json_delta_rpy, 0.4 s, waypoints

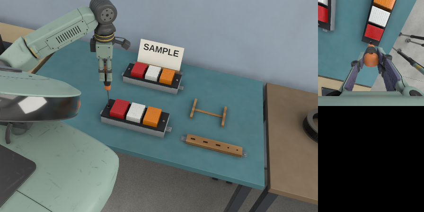R 632 132 221, 0 0 -100, -87 -50 0, 31. Base. Camera -64 -344 894, 67 25 -70, 43 -90 10

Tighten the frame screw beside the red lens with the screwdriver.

{"arm": {"position": {"x": 4.5, "y": 1.2, "z": -4.1}, "rotation": {"roll": 0.0, "pitch": -0.1, "yaw": -57.1}, "grip": 0.00}, "base": {"forward": 0.2, "left": 0.0, "turn_left": 0.0}}
